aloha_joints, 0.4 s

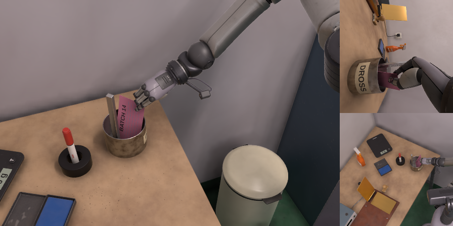R joints 65 122 68 111 -111 24 -20, 316 -508 873, 52 -39 -76, 84 38 39, 0, tips 13 31 104, 14 42 105, 5 37 56, -8 35 49. Torso joints 767. Camera 615 81 1525, -39 -58 -72, -83 55 0
[1.142, 2.135, 1.185, 1.932, -1.945, 0.416, -0.347, 0.00, 0.013, 0.031, 0.104, 0.014, 0.042, 0.105, 0.005, 0.037, 0.056, -0.008, 0.035, 0.049, 0.767]

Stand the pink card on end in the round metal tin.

[1.116, 2.161, 1.334, 2.009, -1.924, 0.113, -0.408, 0.00, 0.013, 0.037, 0.103, 0.015, 0.037, 0.103, 0.005, 0.037, 0.055, -0.008, 0.035, 0.049, 0.767]
